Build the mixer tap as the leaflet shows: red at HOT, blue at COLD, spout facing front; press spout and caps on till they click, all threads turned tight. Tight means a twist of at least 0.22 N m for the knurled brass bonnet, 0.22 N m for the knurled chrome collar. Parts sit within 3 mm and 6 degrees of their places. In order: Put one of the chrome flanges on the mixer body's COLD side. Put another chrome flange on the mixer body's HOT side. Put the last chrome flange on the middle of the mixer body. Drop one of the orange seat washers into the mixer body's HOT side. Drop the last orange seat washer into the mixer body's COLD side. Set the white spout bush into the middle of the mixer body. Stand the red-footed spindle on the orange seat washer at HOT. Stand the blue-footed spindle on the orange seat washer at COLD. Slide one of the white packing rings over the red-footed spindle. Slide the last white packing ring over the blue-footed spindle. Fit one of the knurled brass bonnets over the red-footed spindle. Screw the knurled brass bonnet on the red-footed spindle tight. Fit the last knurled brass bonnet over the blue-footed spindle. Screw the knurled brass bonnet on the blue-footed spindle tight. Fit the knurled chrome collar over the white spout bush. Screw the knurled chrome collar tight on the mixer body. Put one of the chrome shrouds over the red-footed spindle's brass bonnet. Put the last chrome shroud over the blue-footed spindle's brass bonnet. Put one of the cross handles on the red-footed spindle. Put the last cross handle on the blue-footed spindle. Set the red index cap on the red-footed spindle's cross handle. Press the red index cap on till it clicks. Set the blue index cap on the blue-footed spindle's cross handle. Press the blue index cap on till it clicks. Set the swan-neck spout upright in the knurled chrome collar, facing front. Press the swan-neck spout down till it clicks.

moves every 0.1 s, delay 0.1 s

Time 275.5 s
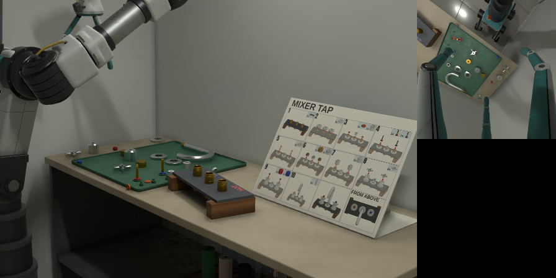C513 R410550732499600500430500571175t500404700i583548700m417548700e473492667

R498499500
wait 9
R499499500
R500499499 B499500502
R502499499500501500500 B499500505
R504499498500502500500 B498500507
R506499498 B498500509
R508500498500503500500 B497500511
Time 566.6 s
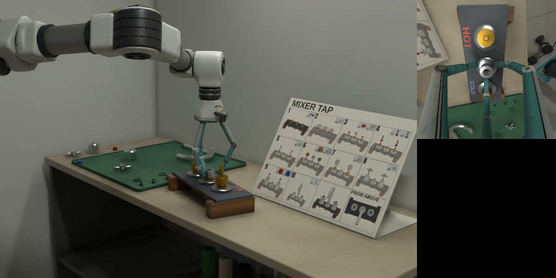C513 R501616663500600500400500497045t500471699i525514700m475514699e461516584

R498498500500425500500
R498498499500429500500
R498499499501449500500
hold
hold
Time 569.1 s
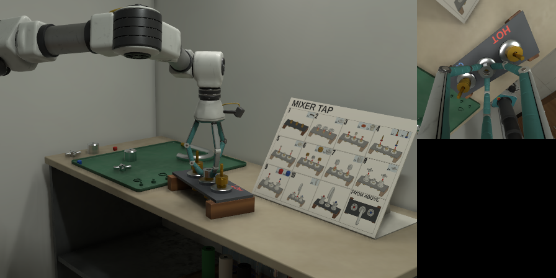C513 R501616663500600500430500428027t500480698i517509699m483512699e461516584

R499498500500573500500i465482484
R499498500500575500500
R499498500500575500500m531477484
R499498500500575500500
R499498500500575500500
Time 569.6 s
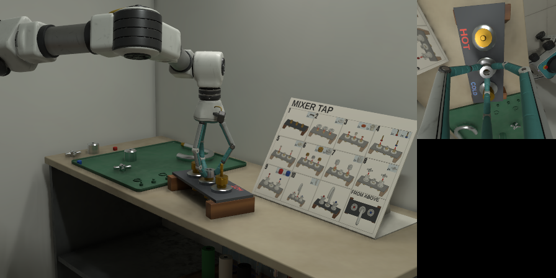C513 R501616663500600500401500514027t500480698i518509699m483512698e461516584

R499498500500575499500
R499498500500575499500t500530489i461480481m534474482
R499498500500575499500t500530488i460480480m535474481e501504501
R499498500500576500500
R500498500500576500500
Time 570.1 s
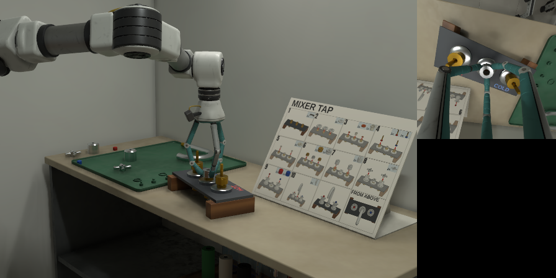C513 R501616663500600500476500597027t500481698i517509699m483511698e461515584

R500498499500575500500
R500497499500575500500
R500497499500575500500
R500498499500575500500t500530489m535473481
R500498499500575500500
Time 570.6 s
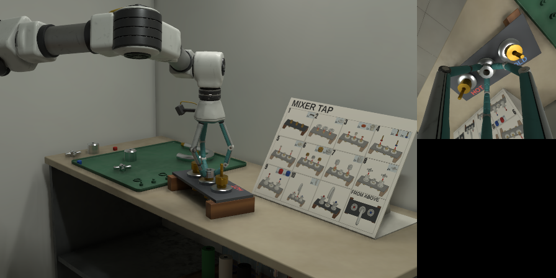C513 R501616663499600500567500575027t500481698i517509699m483511698e461516584

R500498499499575499500
R499498498499575500500e501503501
R499498498499575500500
R499498498500575500500
R499498498500576499500
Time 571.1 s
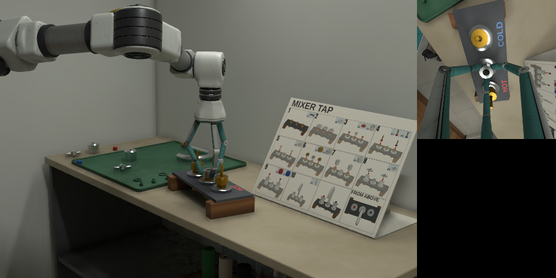C513 R501616663499600500594501466026t500480698i517509698m483511698e461516584

R498497498500576499500i461481481
R498498498500575500500
R498498499500562500500
R498498499500539500500
Rm536473480
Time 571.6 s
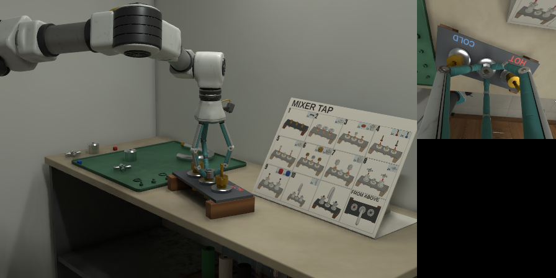C513 R501616663500600500521500402027t500480698i516509698m482511699e461515584

hold
R498497499500501500500
hold
Rt500523492i470485487m528479487
R498498499500499500500t500508498i490495497m510493497
R498498499500494500500t500499500i501500500m499500500
R498498499500474500500t500499500i501501500m499501500e501506500
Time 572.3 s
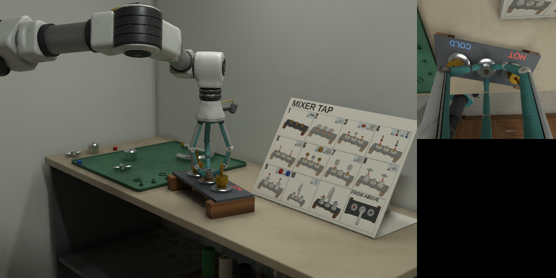C513 R501616663500600500512500401027t500480698i516509699m482511699e461515584

R498498499500451500500t500499500i501501500m499501500
R498498500500435500500t500499500i501501500m499501500
R499498500500428500500t500496500i505502500m496502500
R499499500500426500500t500494500i506503500m496502500
R499499499500426500500m497502500
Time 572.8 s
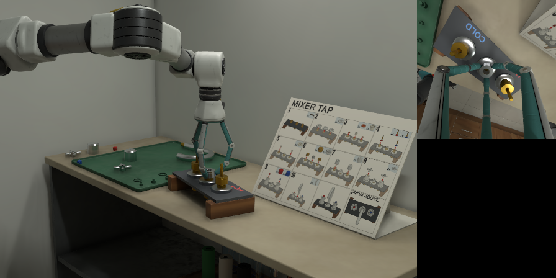C513 R501616663500600500570500428035t500476699i520512699m479512699e461516584

R498499499501426500500t500498501m498501500
R498498499501426500500
R499498500500426500500
R499498500500426500500
R499498500500426500500
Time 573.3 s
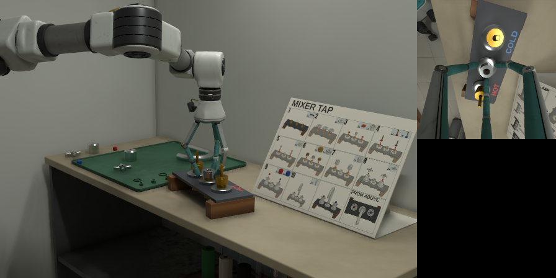C513 R501616663500600500599500516045t500471699i525515699m475514699e461515584

R499498500500426500500e501505501
R498498499500426500500
R498499500500425500500
R498499499500425500500
R499499499500426500500
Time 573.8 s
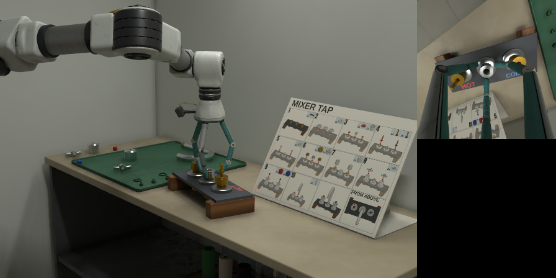C513 R501616663500600500534500594045t500471700i525515699m475514699e461516584

R499498499500426500500
R499498500500426500500
R499498500500426500500
R498498500500426500500
R498499499500426500500e501504501
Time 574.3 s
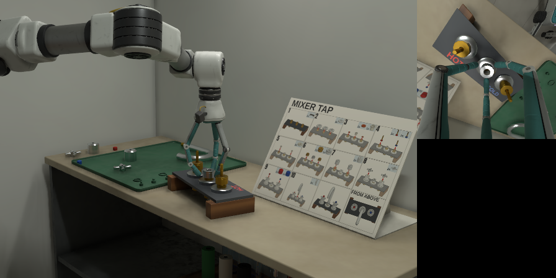C513 R501616663500600500426500567045t500471700i525515699m475514699e461516584

R498499499500426500500
R499499500500426500500
R499498500500425500500
R499498500501425500500
R498498499501429500500
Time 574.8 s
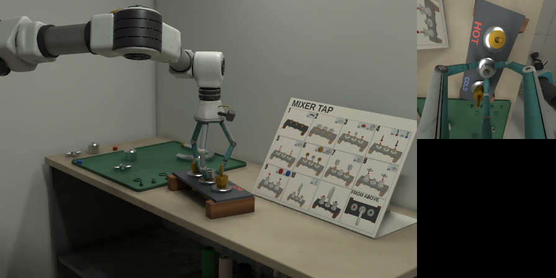C513 R501616663500600500405500468045t500471700i525515699m475514699e461516584

R498499499500450500500
R498499499500473500500
hold
hold
R499498499
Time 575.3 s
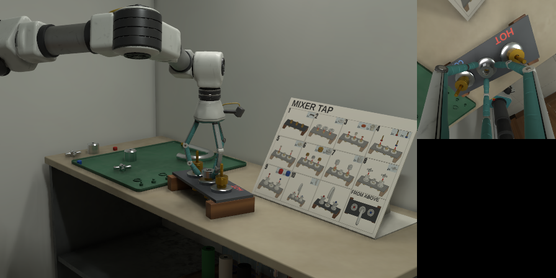C513 R501616663500600500444500417045t500471700i525515699m475514699e461516584

hold
Rt500505500i496498500m504498500
Rm508495500
Rt500505500i496498500m504498500
Rt500505500i497498500m504498500
Ri497498500m500501500
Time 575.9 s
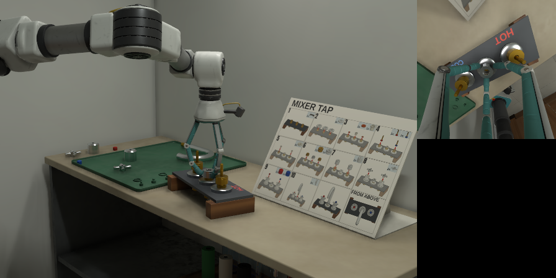C513 R501616663500600500445500417035t500476700i521513699m480511699e461516584

Rt500501500i500499500m501499500
Rt500510496i488493496m514492495
Rt500518494i479487492m524486491
Rt500516494i482489493m520488492
Rt500518494i478487491m524486491
Rt500522492i474485488m528484488
Ri474484489
R499498499500512500500m527483488
R499498499500534500500t500521493
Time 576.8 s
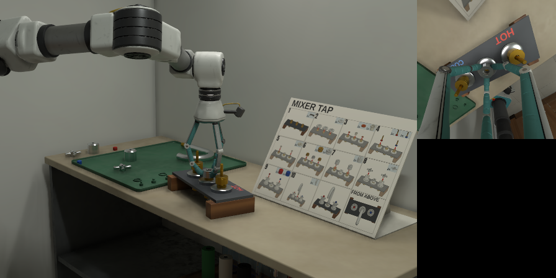C513 R501616663500600500445500417028t500480698i517511698m482511699e461516584

R499498499500554499500e501504501
R498498499500566499500i473487489
R498498499500570499500
R499498499500571500500
R499498500500571500500
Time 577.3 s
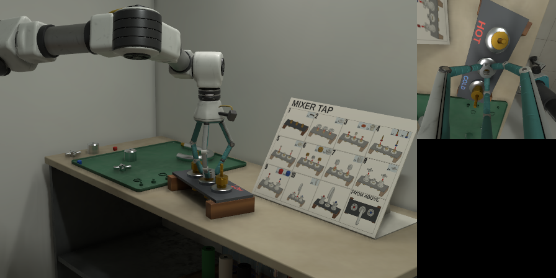C513 R501616663500600500402500481027t500480698i517510698m483512699e461516584

R499498500500571500500m526480488
R499498500500571500500
R499498500500571500500
R499498500500572500500t500524491i469485486m530478485
R499498500500572500500t500527490i465483484m534476483e501504501
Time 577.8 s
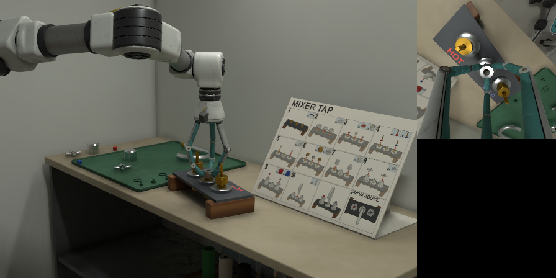C513 R501616663500600500432500574027t500480698i518510698m483511699e461516584

R499498500500572499500t500530488i461481481m537473480
R499498500500571499500
R499498500500571500500
R500498500500571500500
R500498500500571500500
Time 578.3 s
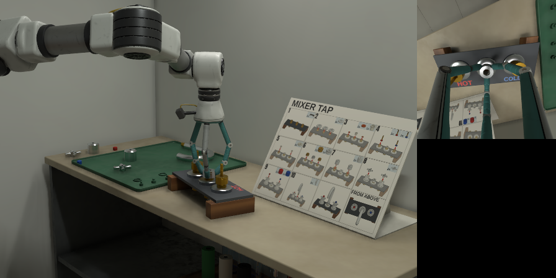C513 R501617663500600500528500596027t500481698i517510698m483511699e461516584

R500498499500571500500
R500498499500571500500
R500498499500572500500
R500498499500559500500
R500498499500538500500e501504501
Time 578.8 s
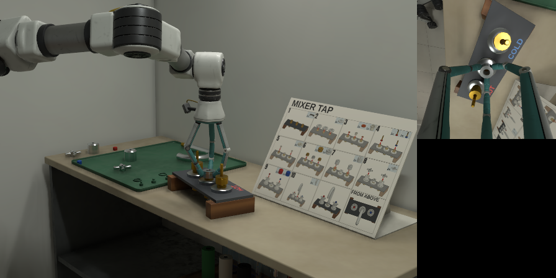C513 R501617663499600500593500536027t500480698i517510698m483511699e461515584

hold
Ri461482482m536472480
hold
hold
R499498498499515500500t500535485i456479476m543469474
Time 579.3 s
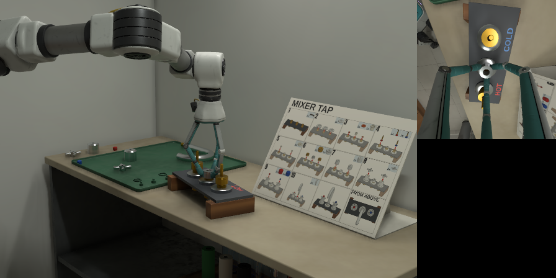C513 R501617663499600500600501503027t500480698i517510698m482511699e461516584

R499498498499528500500t500540482i451476471m548467469
R499498498500528500500t500541481i449476470m549466468
hold
Rm548464468
hold
